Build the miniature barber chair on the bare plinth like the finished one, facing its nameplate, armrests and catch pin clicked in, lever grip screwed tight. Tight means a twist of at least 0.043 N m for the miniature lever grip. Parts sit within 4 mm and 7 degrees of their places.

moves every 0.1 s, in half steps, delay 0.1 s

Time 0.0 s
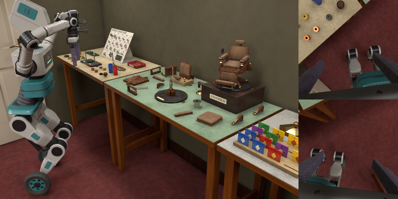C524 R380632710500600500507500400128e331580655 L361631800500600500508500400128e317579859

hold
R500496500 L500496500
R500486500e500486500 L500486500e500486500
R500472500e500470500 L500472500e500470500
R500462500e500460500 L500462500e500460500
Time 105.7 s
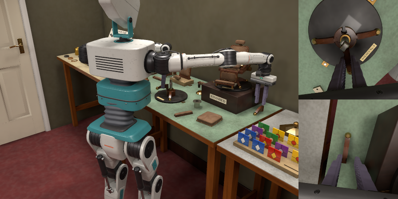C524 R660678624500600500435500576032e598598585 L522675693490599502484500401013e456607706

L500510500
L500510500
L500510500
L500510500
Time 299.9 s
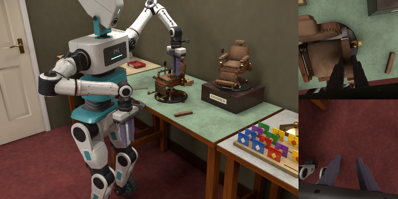C524 R475681532500600500443500418040e404598513 L543648676500600500559500419019e510549736

hold
hold
hold
L501504498
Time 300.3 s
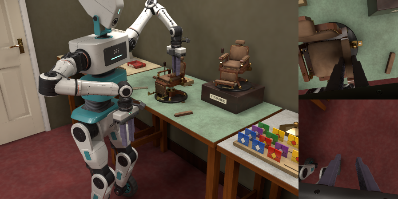C524 R475680533500600500443500418040e404598513 L543648676500600500559500419019e510549736

L500500500
hold
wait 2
L501500498500500500518
hold
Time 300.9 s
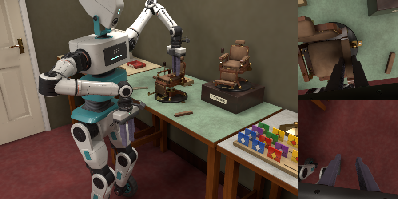C524 R475680533500600500443500418040e404598513 L543648676500600500559500419019e510549736

hold
hold
hold
hold
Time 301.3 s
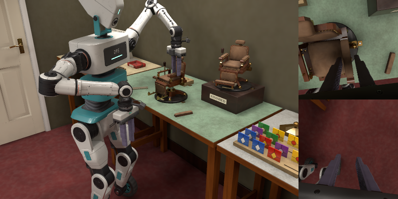C524 R475680533500600500443500418040e404598513 L544648676500600500559500419037e510549736

hold
hold
L499498502
L497492503
L497478503499500502500
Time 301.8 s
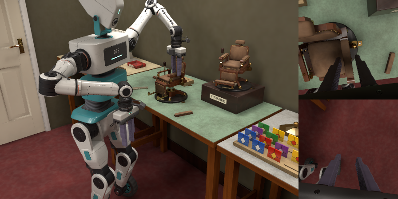C524 R475680533500600500443500418040e404598513 L543647676500600500559500419037e510549736

L497464500500500503534
L491450492
L481444486500502500540
L472452483500500500540e485492505
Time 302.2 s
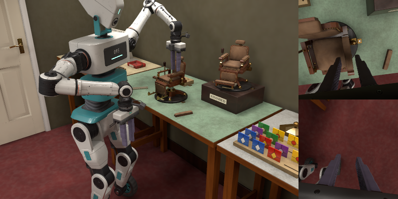C524 R475681533500600500443500418040e404598513 L542638676499600500559500419038e507548737

L467464480500500500540e495500506
L467472480500500500540e496498499
L470476482502500501540
L484486488500500500540
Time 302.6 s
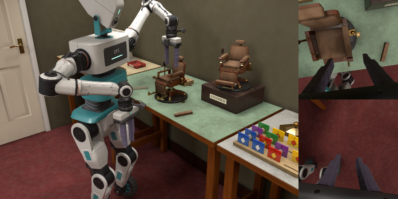C524 R475681533500600500443500418040e404598513 L535630672500600500559500419077e504546738

L494496495499500502540
L500502500499500502540
L502502501500500500537
hold
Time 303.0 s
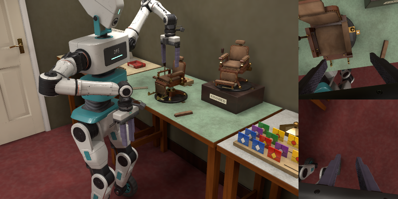C524 R475680533500600500443500418040e404598513 L534629671499600500559500419117e504545737

hold
hold
hold
hold
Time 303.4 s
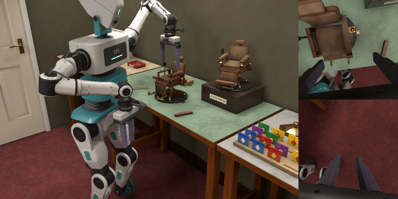C524 R475680533500600500443500418040e404598513 L534629671500600500559500419128e504545737

hold
B500500502
B500500509
B500500519
B500500529
R502500501 L500500503 B500500539
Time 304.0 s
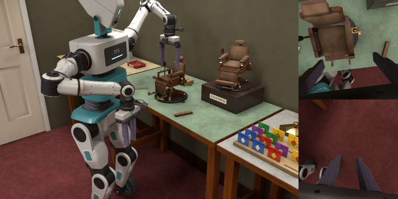C524 R479681534500600500445500416040e408598513 L533629673500600500561500421128e501545740

B500500548
R502500501 B500500555
B500500562
R502500501 B500500568
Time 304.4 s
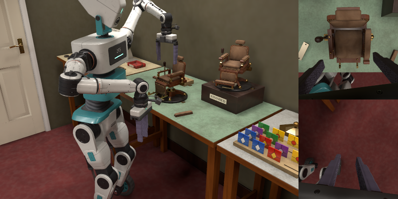C524 R494681543500600500458500409040e428598512 L528629689500600500572500430128e487546750

L499500502 B500500572
B500500576
B500500578
B500500579
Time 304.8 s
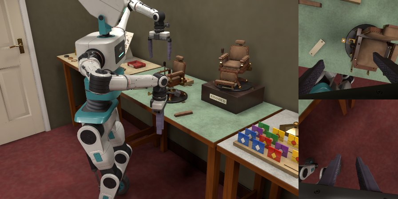C524 R516681560499600500478500402040e458598515 L517629710500600500585500448128e464546761

B500500579
B500500577
B500500574
B500500569
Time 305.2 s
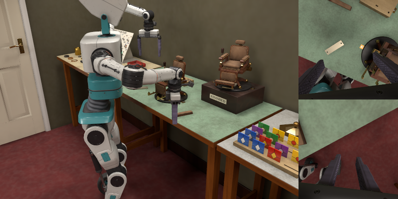C524 R535681585499600500503500400040e489598527 L500629730500600499595500470128e436546767

B500500564
B500500558
B500500550
L501500498 B500500541
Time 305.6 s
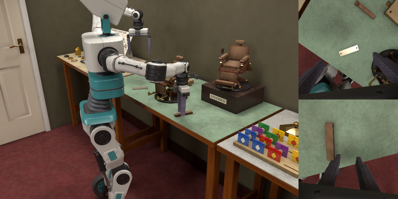C524 R546681608499600500522500403040e512598542 L482629743500600499599500489128e412546766

R500500497 B500500533
B500500523
B500500513
R498500499 L501500498
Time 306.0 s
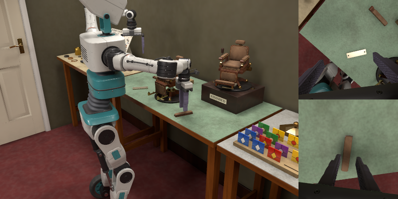C524 R549681620499600500532500405040e523598552 L472629749500600500600500500128e400546764

hold
hold
hold
hold
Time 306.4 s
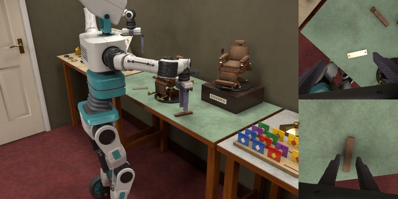C524 R549681621500600500533500406040e523598552 L472629749500600500600500500128e400545764

L504522493e512510511
L512546484500498500500e527516521
L517568475500496500500e544508517
L519582472500496500500e559510517
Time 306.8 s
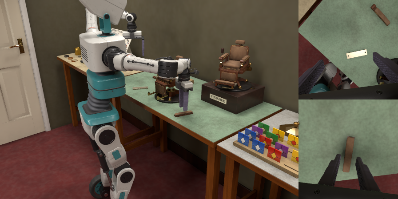C524 R549680621500600500533500406040e523598552 L473636746500600500600500501128e403547766

L522590469500496500500e568520522
L522592469498496499500e570536529
L521590470498496499500e570548532
L518590470500496497500e571552528
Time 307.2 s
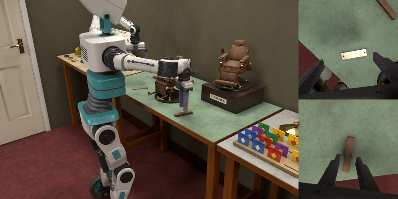C524 R549681621500600500533500406040e523598552 L478656740499600500600501504128e418551770

L519592472500496497500e575548515
L518588473498496499500e573546508
L516572479e555546510
L510550485500498497500e539534504
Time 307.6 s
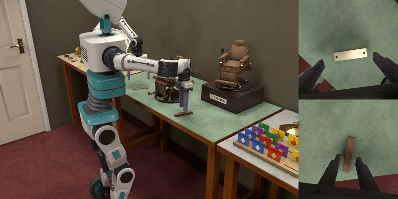C524 R549681621500600500533500406040e523598552 L481676734499600500600501507128e435562774

L504526493e520518501
hold
L500500500500500500500
hold
Re498508499 L502502501e494508500
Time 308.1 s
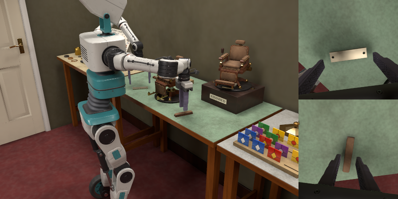C524 R549681621500600500533500406040e523598552 L482681732500600500600500508128e441567774

L500510503
L500522506
L500532503
L500536500
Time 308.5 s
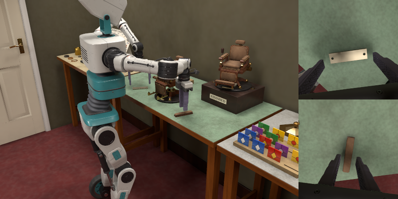C524 R549680621500600500533500406040e523599552 L482683733500600500600500508128e441569775

L500530500
L500522500
L500512500
L500506500
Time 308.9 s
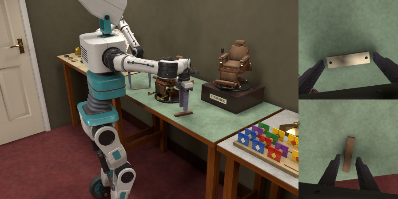C524 R549681621500600500533500406040e523599552 L482690733500600500600500508128e445572774

hold
hold
L500500500500502500460
L500500500500502500460
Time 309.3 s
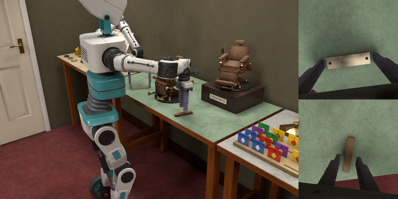C524 R549681621500600500533500406040e523599552 L482690733500600500600500508128e445572774

L500500500500500500460
hold
L500500500500500500460
L500500500500500500490
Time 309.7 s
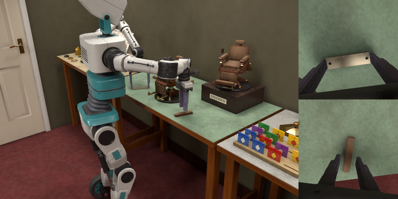C524 R549681621500600500533500406040e523599552 L482690733500600500600500507111e445572774

L500500500500500500490
L500500500500500500490
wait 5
L500482500
L500460500
L500438500
L500426500
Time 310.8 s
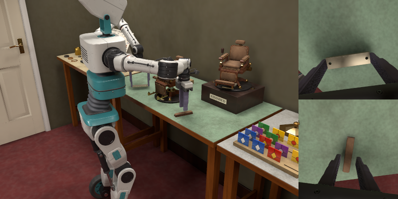C524 R549681621500600500533500406040e523599552 L482685733500600500600500507111e443570774

L500434500
L500452500
L500474500
hold
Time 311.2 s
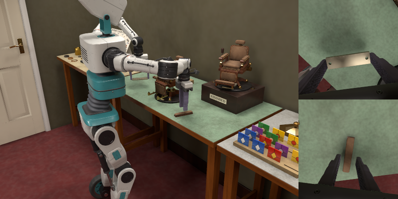C524 R549681621500600500533500406040e523599552 L483672733500600500600500507111e435564774

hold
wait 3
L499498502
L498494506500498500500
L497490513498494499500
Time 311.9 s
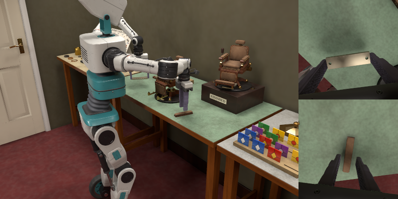C524 R549681621500600500533500406040e523599552 L482671733500600500600500508111e434563774

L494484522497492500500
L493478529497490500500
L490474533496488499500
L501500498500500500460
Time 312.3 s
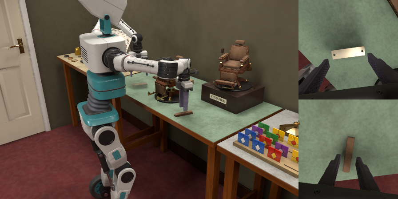C524 R549681621500600500533500406040e523599552 L481667738501600498599500514101e427564776

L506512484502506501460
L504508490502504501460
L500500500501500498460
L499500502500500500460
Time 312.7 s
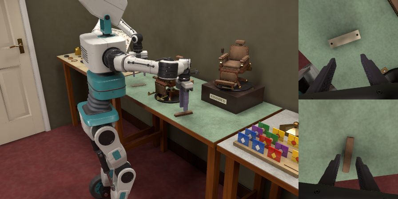C524 R549681621499600500533500406040e523599552 L482668737500600498599500513061e428564776

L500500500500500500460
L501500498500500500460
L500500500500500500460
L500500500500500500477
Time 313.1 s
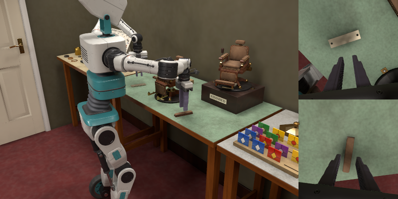C524 R549681621500600500533500406040e523599552 L482668737501600498599500513012e428564776

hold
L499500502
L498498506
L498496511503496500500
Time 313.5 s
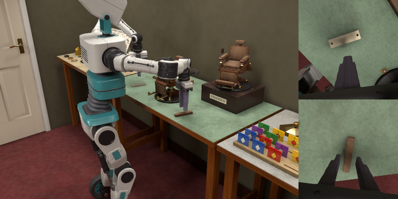C524 R549681621500600500533500406040e523599552 L481668737500600498599500513000e428564776

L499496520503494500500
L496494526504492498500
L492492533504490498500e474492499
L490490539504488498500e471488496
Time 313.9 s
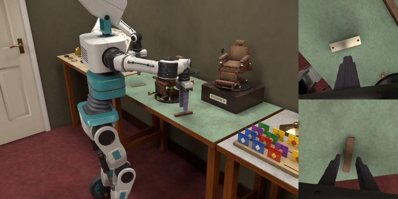C524 R549681621500600500533500406040e523599552 L481667742501600500598499518000e424564777

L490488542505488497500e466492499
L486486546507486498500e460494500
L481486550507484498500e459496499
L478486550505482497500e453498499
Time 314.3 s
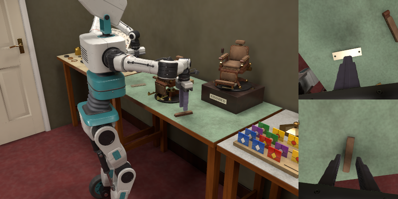C524 R549681621499600500533500406040e523599552 L478664752503600504596496528000e417562777

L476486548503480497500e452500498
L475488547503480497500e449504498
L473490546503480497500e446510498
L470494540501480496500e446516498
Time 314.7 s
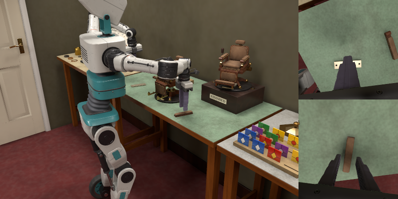C524 R549681621499600500533500406040e523599552 L473661762505600507591493541000e405563777

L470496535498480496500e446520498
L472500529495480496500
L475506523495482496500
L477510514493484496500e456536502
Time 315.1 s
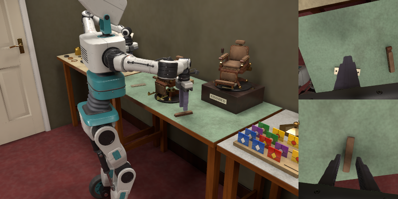C524 R549681621499600500533500406040e523599552 L467661769508600505583491555000e392568777

L479512506491484495500e456546502
L486516498490488496500e466552505
L491518489490490496500e476552506
L498520485489494498500e482554508
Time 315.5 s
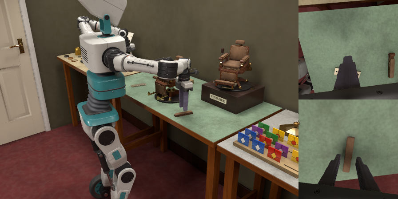C524 R549681621499600500533500406040e523599552 L463664770511599498577492564000e383577777

L503520476487498497500e488556508
L509520471487500497500e495556509
L515520468489502498500e505554512
L517518465490504499500e512550513
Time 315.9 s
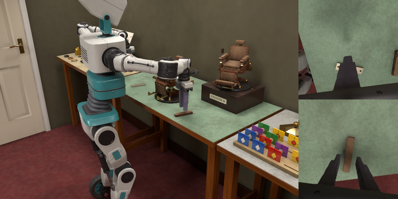C524 R549681621500600500533500406040e523599552 L464669765514598489575497566000e381589779

L520516462491508498500e521542513
L523514462493510499500e525540511
L524510463494512500500e529538512
L523508464497514500500e535534515
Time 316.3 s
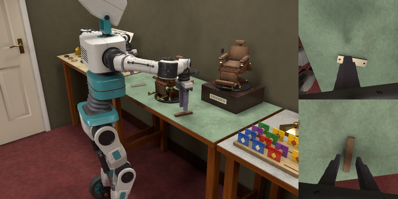C524 R549680621500600500533500406040e523599552 L469672756514597482579500561000e385599782

L522506466499514502500e538526514
L521504470502514501500e541514514
L520502475503516503500
L517500478503516503500e540498511
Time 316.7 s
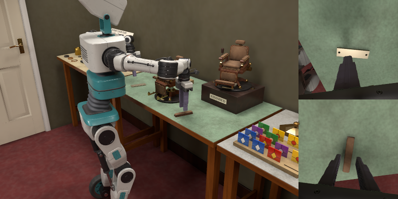C524 R549681621500600500533500406040e523598552 L473673749510598481586501552000e393605784

L514498483506514502500e539486510
L512496489509514502500e539488507
L509498492509514505500e539490507
L508496497510512504500e534484506
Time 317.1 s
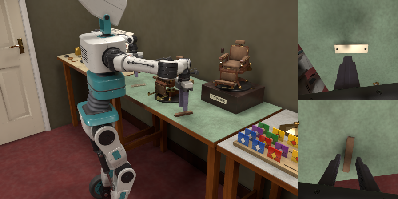C524 R549681621500600500533500406040e523599552 L476673746506599485591501541000e402604786

L507496501510510504500e527484505
L504496501510508504500
Re499500502 L505496504509508502500e523482501
L503496505509508502500
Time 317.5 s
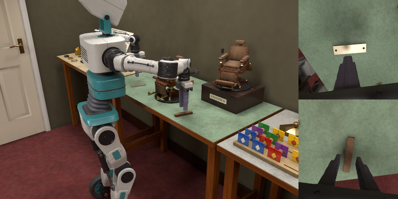C524 R549680621500600500533500406040e523599552 L478672746502600492594501535000e409601787

L503494505509506502500e517482499
L503496505507504504500
L503496505506504502500
L500498506504502501500e506488500
